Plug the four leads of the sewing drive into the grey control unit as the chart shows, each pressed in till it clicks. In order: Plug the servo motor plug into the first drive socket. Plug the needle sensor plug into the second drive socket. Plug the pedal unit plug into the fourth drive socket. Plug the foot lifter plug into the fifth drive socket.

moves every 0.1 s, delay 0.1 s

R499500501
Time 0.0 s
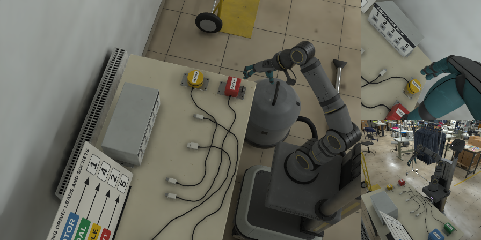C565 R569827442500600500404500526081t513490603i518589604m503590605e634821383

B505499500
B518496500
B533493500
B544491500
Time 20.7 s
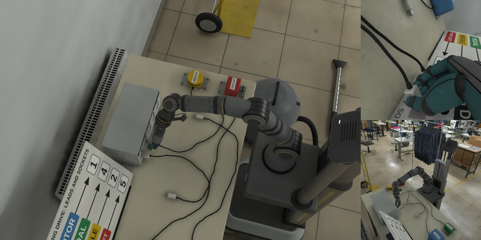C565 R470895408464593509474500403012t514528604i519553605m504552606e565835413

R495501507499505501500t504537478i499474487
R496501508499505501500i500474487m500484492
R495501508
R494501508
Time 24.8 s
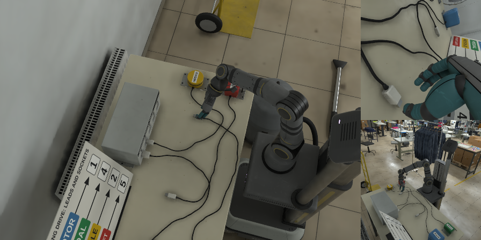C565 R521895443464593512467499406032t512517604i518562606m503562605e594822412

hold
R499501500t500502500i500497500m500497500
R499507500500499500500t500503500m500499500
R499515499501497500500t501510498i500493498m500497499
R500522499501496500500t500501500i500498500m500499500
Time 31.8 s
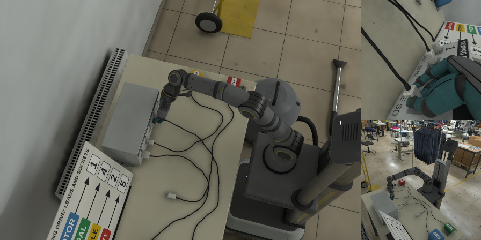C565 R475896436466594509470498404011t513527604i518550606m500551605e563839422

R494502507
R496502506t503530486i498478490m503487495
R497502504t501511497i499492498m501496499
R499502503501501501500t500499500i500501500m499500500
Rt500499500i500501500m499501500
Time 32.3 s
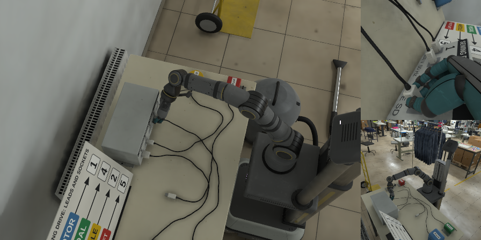C565 R475896436465593509470498405013t514526604i518551606m501552606e564839422

Rt500498499i500501499m499501499
Rt500498500i500501500m499502500
Rt500495500i500506499m500506500
Rt499494500i499508499m500508500
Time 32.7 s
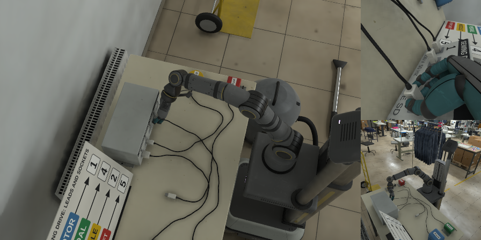C565 R475896436465593510470499405017t513524604i519554606m500553605e564838421

Rt499496500i499506499m502508500
R499498501i499502500m502507500
R504488497t500498500i500502500m503509500
R510477491m503507500
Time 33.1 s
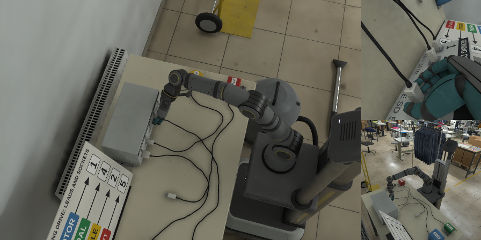C565 R475895437465593510470499405030t513519604i518560605m503563605e565838421

R514474476m501501500
R515479461t500499501m499497501
R512489449500499499500
R510498442
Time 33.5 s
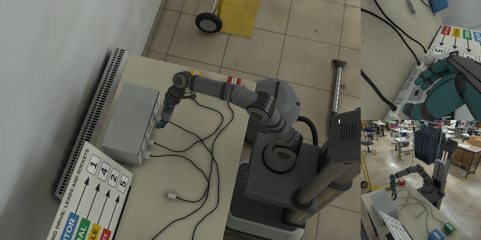C565 R480888425465593510470499405033t513517605i518562605m503563605e572830415

R508504440500499500500
R508507439500499500500m500499500
R508507439
R508507439501499500500
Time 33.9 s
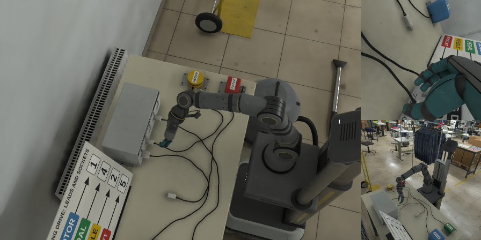C565 R484890404464593510471499404032t513517605i518562605m503562605e579826408

R508506440
R508506439500499500500
R508506439500499500500
R508507440500499500500
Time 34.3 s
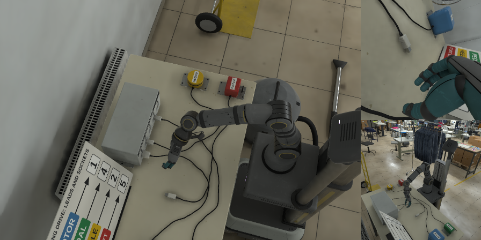C565 R486892385464593511471500404032t513517605i518562605m503562605e582824405

R508506440500498500500
R507506443
R506505450
R505504460
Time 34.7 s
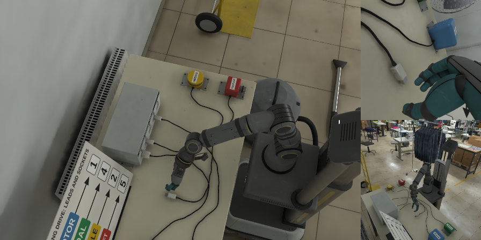C565 R490894365464593510473500404032t513517605i518562605m503562605e583824401

R504502476
R502501489
hold
hold
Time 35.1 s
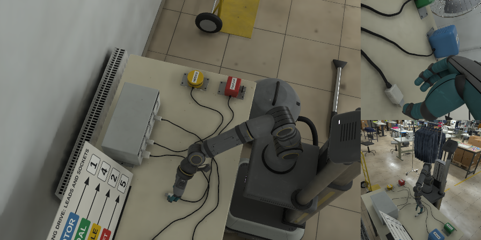C565 R491895356464593510473500404032t513517605i518562605m503562605e583824399

hold
R499506500500500501500t500502500i500498501m500497500
R499514499t500505499i500498500m500498499
R499521499500501501500t501512498i500494499m500496499
R499524499t500501500i500499500m500499500
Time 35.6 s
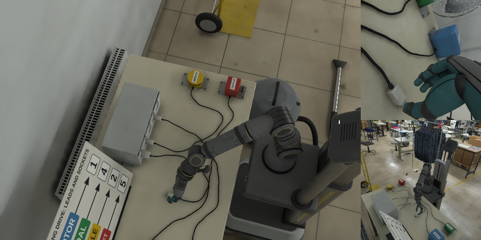C565 R491898356463592510473500404027t513520604i518560605m503560605e582824399

R500522500500501500500
R500518500
R500511501
hold
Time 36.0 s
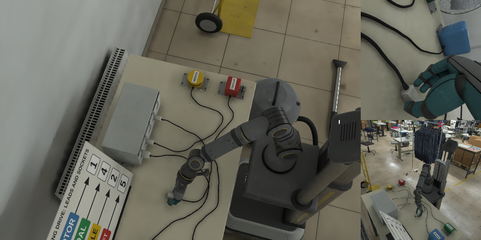C565 R491906355463592511472500404026t513520605i518559606m503559605e579826398

hold
Rt500503500i500496500m500497500
Rt500505500i500494500m500495500
Rt500505500i500494500m500495500
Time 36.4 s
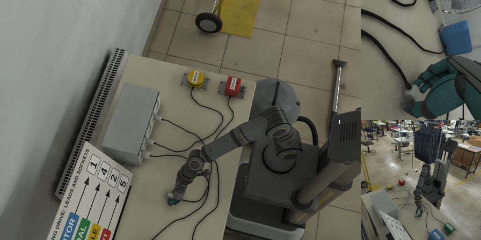C565 R491906355463592511472500404024t513521605i518558606m503557605e579826399

Rt500505500i500494500m500495500
Rt500505500i500494500m500495500
Rt500500499i500498500m500495500
Rt500506498i500495498m500499499
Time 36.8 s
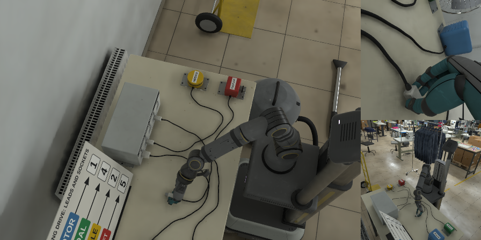C565 R491906355463592511472500404015t513524605i518552606m503552606e579826399

Rt501515495i499491496m500497498
Rt502523492i499487495m501495497
Rt503523492i499486495m501494497
hold
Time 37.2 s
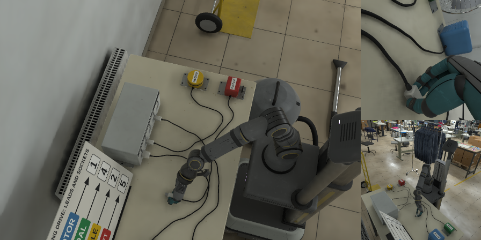C565 R491906355463592511472500404013t512526604i518551605m504552605e579826399

Rm500493497
hold
Ri499485494
hold
hold
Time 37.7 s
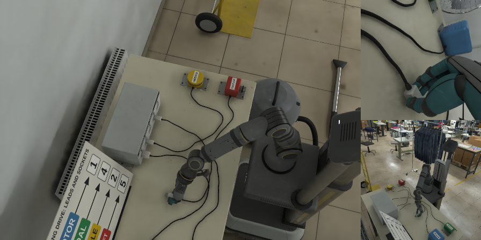C565 R491906355463592511472500404013t513527604i518551606m504552605e579826399

R500487501
R500473502
R501457508
R502452518
R503460536
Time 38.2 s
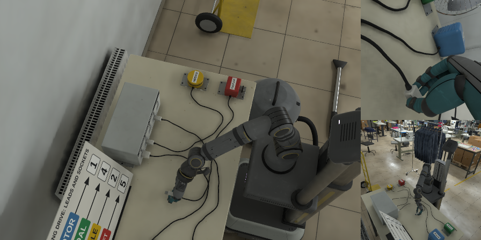C565 R491899356463592511472500404013t513527604i518551606m504552605e582825399

R505476552
R506489562
R506496566500499500500
R506498567
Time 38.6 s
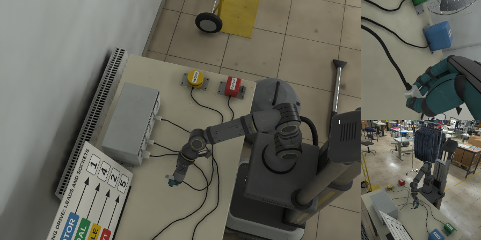C565 R492888374463592510472500404013t513527604i518551606m504552605e589822402

R506499567
R506500567
R505500567500499499500
R505500567
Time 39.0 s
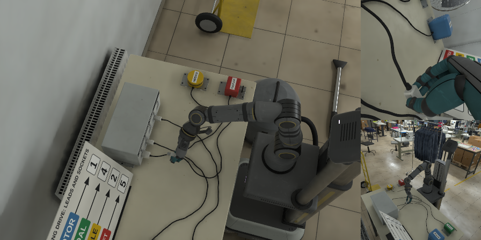C565 R493888394463592510473500404013t513526604i518551606m504552605e590822405

R505499567
R506499567
R506499567e483507515
R506500567
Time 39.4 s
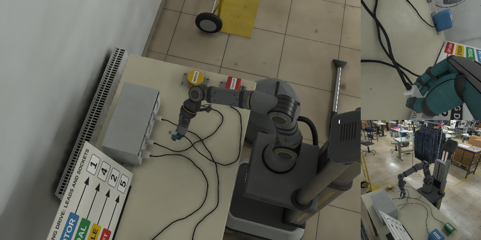C565 R495887420463593510474500403013t513526604i518551606m504552605e584824411

R503503564
R494514556
R484524544
R476524529
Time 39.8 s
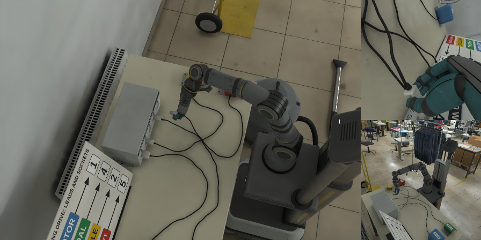C565 R495889440464593510474500403013t513526604i518551606m504552605e578828416

R475516517
R482507507
hold
R497500501
